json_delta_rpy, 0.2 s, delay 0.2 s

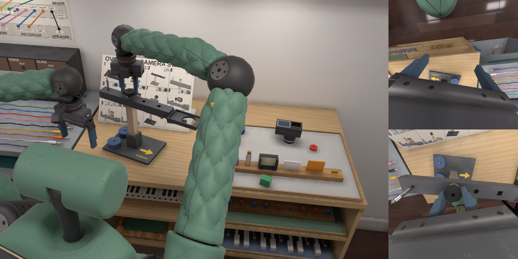R 674 296 271, 0 1 -100, 34 -94 -1, 38. L 393 301 237, 0 0 -100, 0 100 0, 110. Base. Camera -276 -446 966, 72 36 -59, 45 -89 2

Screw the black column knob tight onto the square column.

{"right": {"position": {"x": 0.6, "y": -0.2, "z": -0.2}, "rotation": {"roll": -0.2, "pitch": -0.1, "yaw": -22.6}, "grip": 0.00}}
